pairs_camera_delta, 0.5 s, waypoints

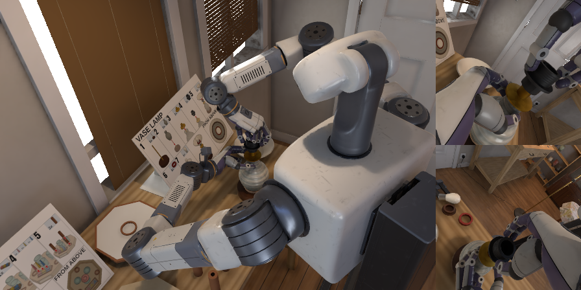R 109 -15 1214, 9 74 67, 98 7 -20, 46, tips 15 16 124, 23 77 125, 6 78 125, -10 40 66, -21 39 60. L 113 52 1278, 97 19 13, -3 68 -73, 36, tips 14 -21 124, 24 -70 126, 6 -73 126, -10 -43 56, -22 -42 51. Base. Camera 1066, -9 -73 -67

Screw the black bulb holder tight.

R: position x=+0 y=-1 z=+2 rotation rx=+1.0 ry=+0.8 rz=+0.6 grip=-13 thumb thumb_x=+0 thumb_y=+10 thumb_z=+0 index index_x=+0 index_y=-10 index_z=+0 middle middle_x=+0 middle_y=-11 middle_z=+0 ring ring_x=+0 ring_y=+0 ring_z=+0 little little_x=+1 little_y=+0 little_z=+0 | L: position x=+0 y=+0 z=+0 rotation rx=-0.3 ry=+0.0 rz=+0.0 grip=-15 thumb thumb_x=+4 thumb_y=-26 thumb_z=-7 index index_x=-1 index_y=+12 index_z=-3 middle middle_x=-2 middle_y=+13 middle_z=-4 ring ring_x=+0 ring_y=+0 ring_z=+0 little little_x=+1 little_y=+1 little_z=+0 | base forward=+0 left=+0 turn_left=+0.0
